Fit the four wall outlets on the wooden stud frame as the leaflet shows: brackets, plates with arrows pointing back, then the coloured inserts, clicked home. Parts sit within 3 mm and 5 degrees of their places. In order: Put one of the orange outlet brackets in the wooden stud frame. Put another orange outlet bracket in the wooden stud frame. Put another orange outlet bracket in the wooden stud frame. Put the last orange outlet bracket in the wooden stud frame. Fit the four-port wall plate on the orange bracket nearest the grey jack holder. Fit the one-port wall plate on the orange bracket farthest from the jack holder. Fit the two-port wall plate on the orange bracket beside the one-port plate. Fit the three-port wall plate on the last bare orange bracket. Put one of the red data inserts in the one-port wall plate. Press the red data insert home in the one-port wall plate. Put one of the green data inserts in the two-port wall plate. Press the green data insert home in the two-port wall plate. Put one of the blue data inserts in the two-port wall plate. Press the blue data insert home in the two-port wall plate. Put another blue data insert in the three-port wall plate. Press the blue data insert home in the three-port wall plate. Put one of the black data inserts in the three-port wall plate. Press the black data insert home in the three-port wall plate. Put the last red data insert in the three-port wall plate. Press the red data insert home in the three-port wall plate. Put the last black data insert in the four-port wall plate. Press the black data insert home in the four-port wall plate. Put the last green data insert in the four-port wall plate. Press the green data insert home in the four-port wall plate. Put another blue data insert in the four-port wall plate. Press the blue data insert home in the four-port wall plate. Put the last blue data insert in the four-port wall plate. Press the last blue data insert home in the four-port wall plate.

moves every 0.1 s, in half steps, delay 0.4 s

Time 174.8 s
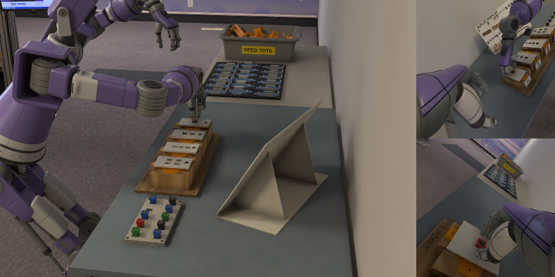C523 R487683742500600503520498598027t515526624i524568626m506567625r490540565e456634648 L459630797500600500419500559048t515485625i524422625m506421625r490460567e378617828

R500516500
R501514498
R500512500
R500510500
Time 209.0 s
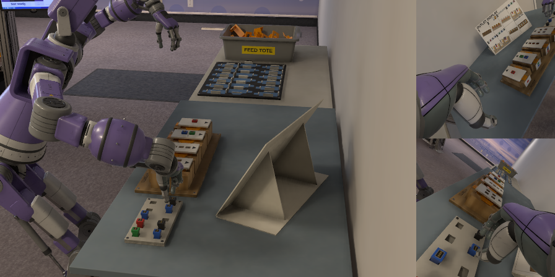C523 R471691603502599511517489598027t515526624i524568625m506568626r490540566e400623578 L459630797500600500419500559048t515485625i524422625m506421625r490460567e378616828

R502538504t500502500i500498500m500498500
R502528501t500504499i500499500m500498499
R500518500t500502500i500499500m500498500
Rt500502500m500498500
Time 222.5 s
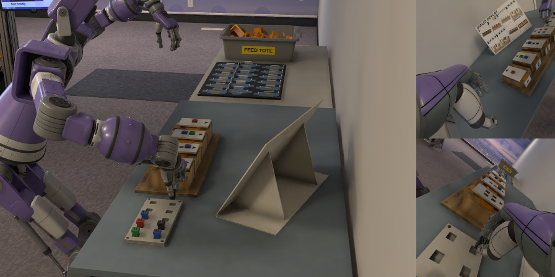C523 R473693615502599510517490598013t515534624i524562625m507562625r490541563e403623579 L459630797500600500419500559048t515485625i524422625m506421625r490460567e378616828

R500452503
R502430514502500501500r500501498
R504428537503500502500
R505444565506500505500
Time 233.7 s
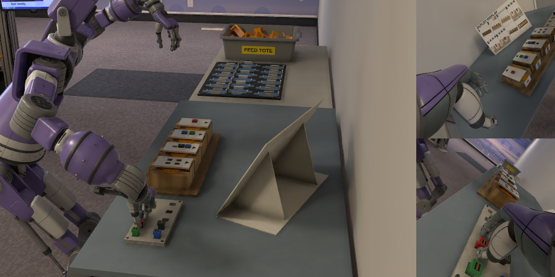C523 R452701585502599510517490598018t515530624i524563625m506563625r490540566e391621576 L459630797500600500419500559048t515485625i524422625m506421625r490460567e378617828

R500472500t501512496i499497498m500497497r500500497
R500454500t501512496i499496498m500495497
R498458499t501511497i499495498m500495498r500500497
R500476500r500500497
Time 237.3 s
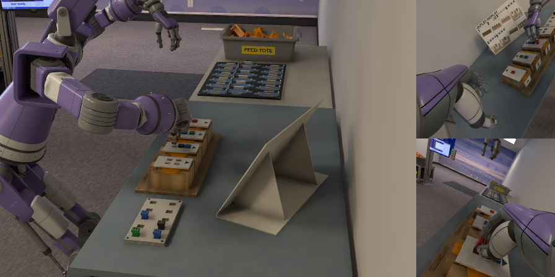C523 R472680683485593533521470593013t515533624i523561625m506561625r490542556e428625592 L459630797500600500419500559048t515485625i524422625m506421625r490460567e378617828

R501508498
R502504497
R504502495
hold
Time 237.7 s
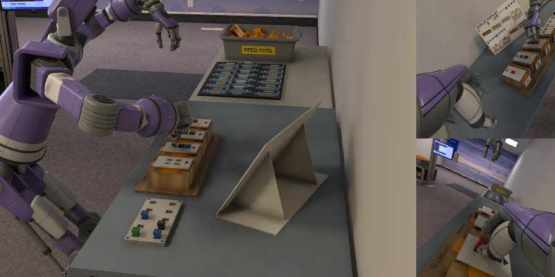C523 R472682683484593535518468593013t515533624i523561625m506561625r490542556e428626593 L459630797500600500419500559048t515485625i524422625m506421625r490460567e378617828

R500502500495500496500
R496502505485500490500
R493504509477500484500
R491506511475500483500
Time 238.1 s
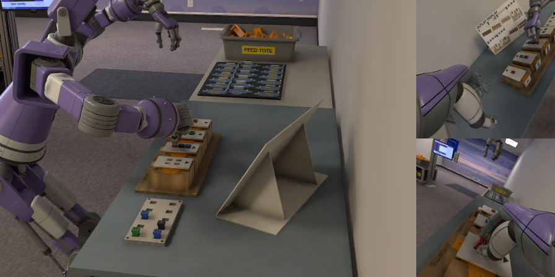C523 R472682683484593535518468593013t515533624i523561625m506561625r490542556e428627593 L459630797500600500419500559048t515485625i524422625m506421625r490460567e378617828

R493508509477500484500
R494510508480500484500e516466512
R495508506486500489500
hold
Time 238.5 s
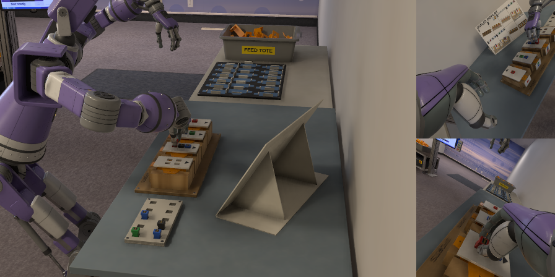C523 R472683683492597524516477596013t515533624i523561625m506561625r490542556e429624593 L459630797500600500419500559048t515485625i524422625m506421625r490460567e378617828

hold
hold
hold
hold
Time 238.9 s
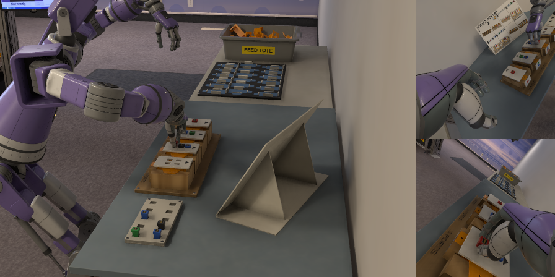C523 R471685684501599512515488598013t515533624i523561625m506560625r490542556e432618595 L459630797500600500419500559048t515485625i524422625m506421625r490460567e378617828

R498502499
hold
hold
hold
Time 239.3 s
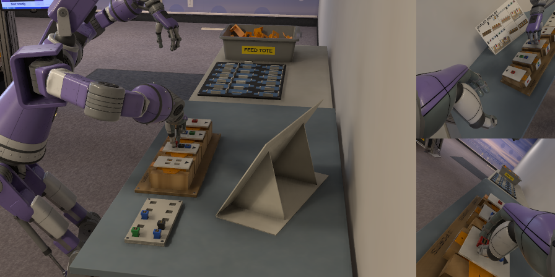C523 R471685684501599512515488598013t515533624i523561625m506560625r490542556e432618595 L459630797500600500419500559048t515485625i524422625m506421625r490460567e378617828

Rt501505499i500497500m500498500
Rt501500500i500499500m500499500
Rt500499500i500501500m500501500
Rt500498500i500502500m500502500
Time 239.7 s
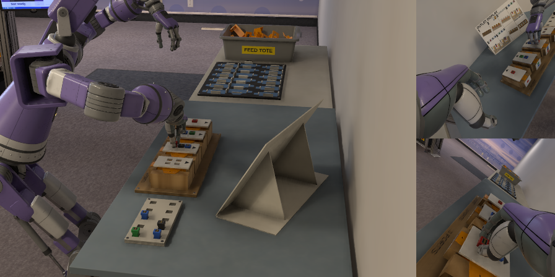C523 R471685684501599512515488598013t515533624i523561625m506560625r490542556e432618595 L459630797500600500419500559048t515485625i524422625m506421625r490460567e378617828

Rt500498500i500503500m500503500
Rt500497500i500503500m500503500
Rt500496500i500504500m500504500r500499504
Rr500499505
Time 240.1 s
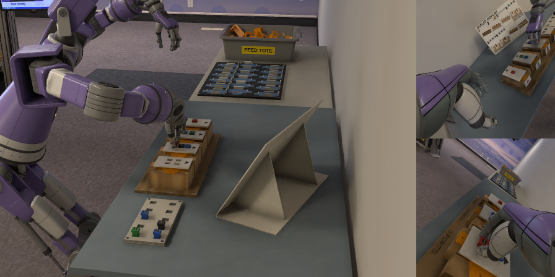C523 R471685684500599512515488598016t515531624i523562625m507562625r490542556e432618595 L459630797500600500419500559048t515485625i524422625m506421625r490460567e378617828

Rt500497500m500503500r500499505
Ri500501500r500499505
R499492502493502499500r500499505
R499478504482504501500
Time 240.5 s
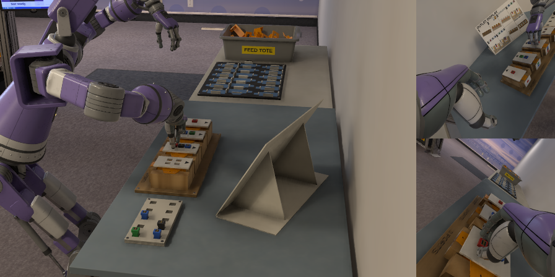C523 R471685684500599512515488598023t515528624i524566625m507566625r490542558e432618595 L459630797500600500419500559048t515485625i524422625m506421625r490460567e378617828

R502474517479504501500
R507484533486504502500
R507500533
R505510519
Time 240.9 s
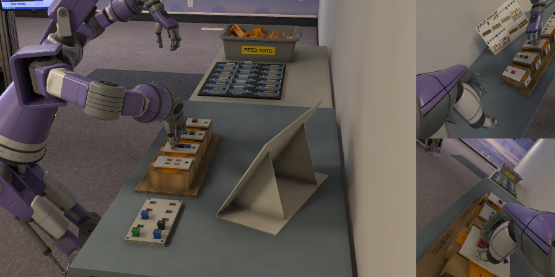C523 R471684684501600509516491598027t515526624i524567625m507568625r490540565e432617595 L459630797500600500419500559048t515485625i524422625m506421625r490460567e378617828

R501514506
R500514500
R500514500
R500512500
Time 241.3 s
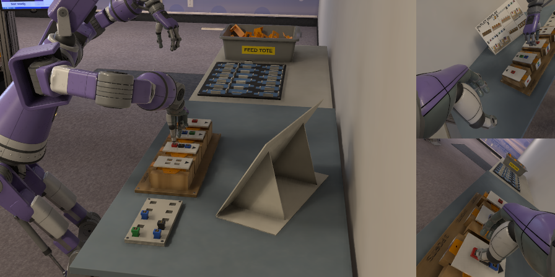C523 R472682689500600500518500598027t515526624i524568625m507568625r490540566e438612602 L459630797500600500419500559048t515485625i524422625m506421625r490460567e378617828

R498512499
R500512497
hold
hold
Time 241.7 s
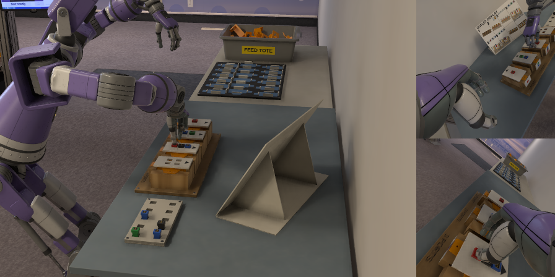C523 R472684690500600500518500598027t515525624i524568625m507568625r490540566e439613602 L459630797500600500419500559048t515485625i524422625m506421625r490460567e378617828

hold
R497498490
R496484479
R495470473t500499501e477486477
R496468476
R497478485
R499492494
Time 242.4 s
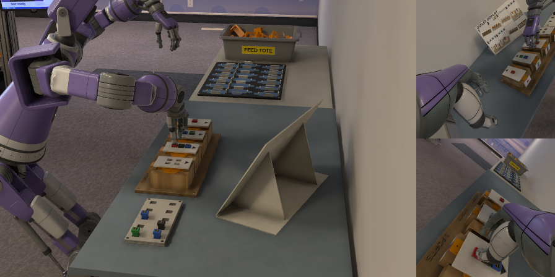C523 R472684689500600499518501598026t515527624i524568625m507568625r490540566e439613602 L459630797500600500419500559048t515485625i524422625m506421625r490460567e378617828

hold
hold
R497504452
R496508405503500500500
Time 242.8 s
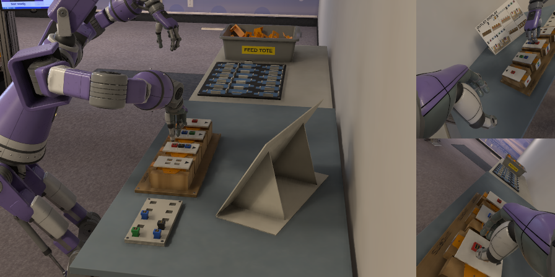C523 R471679684500600500518500598027t515525625i524568625m507568625r490540566e434611598 L459630797500600500419500559048t515485625i524422625m506421625r490460567e379617828

R495508377506500499500e412524431
R495508377e415518443
R495510377503500500500e417516453
R496510382
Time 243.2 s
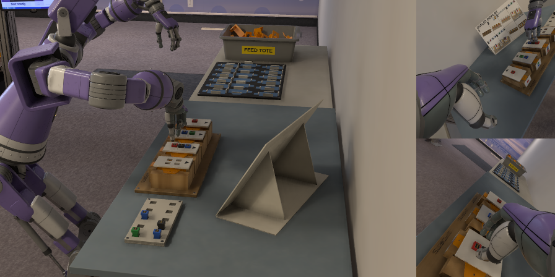C523 R471679682500600500518500598027t515526625i524568625m507568625r490540566e432611596 L459630797500600500419500559048t515485625i524422625m506421625r490460567e379617828

R497508381503500500500
R495510377
R495510377503498500500
R497510378
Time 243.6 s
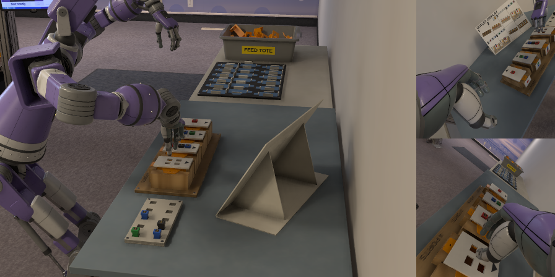C523 R470680657501600503518497598027t515526625i524568625m507568625r490540566e414616583 L459630797500600500419500559048t515485625i524422625m506421625r490460567e378616828

R497510378503500500500
R497510381
R495510379502500501500
R497508378502500501500
